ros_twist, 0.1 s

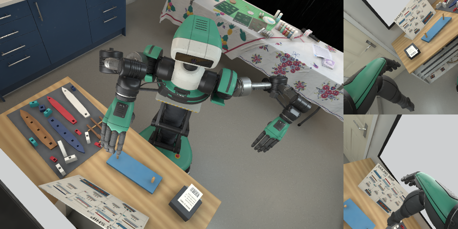R 585 -138 529, 0 0 -100, 100 0 0, 96, tips 15 -12 123, 21 106 124, 4 106 125, -13 107 122, -28 104 102. L 302 411 362, -1 0 -100, -87 49 1, 96, tips 15 12 123, 21 -106 124, 4 -106 125, -13 -107 122, -28 -104 102. Base. Camera 894 -8 1146, -59 -1 -81, -25 95 17

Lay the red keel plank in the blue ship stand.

right_twist: {linear: {x: -0.004, y: 0.001, z: 0.002}, angular: {x: 0.00, y: 0.00, z: 0.00}}
right_gripper: {position: 0.096}
right_thumb: {thumb_x: 0.000, thumb_y: 0.000, thumb_z: 0.000}
right_index: {index_x: 0.000, index_y: 0.000, index_z: 0.000}
right_middle: {middle_x: 0.000, middle_y: 0.000, middle_z: 0.000}
right_ring: {ring_x: 0.000, ring_y: 0.000, ring_z: 0.000}
right_little: {little_x: 0.000, little_y: 0.000, little_z: 0.000}
left_twist: {linear: {x: -0.003, y: 0.001, z: 0.001}, angular: {x: 0.00, y: 0.00, z: 0.00}}
left_gripper: {position: 0.096}
left_thumb: {thumb_x: 0.000, thumb_y: 0.000, thumb_z: 0.000}
left_index: {index_x: 0.000, index_y: 0.000, index_z: 0.000}
left_middle: {middle_x: 0.000, middle_y: 0.000, middle_z: 0.000}
left_ring: {ring_x: 0.000, ring_y: 0.000, ring_z: 0.000}
left_little: {little_x: 0.000, little_y: 0.000, little_z: 0.000}
cmd_vel: {linear: {x: -0.004, y: 0.001}, angular: {z: 0.00}}
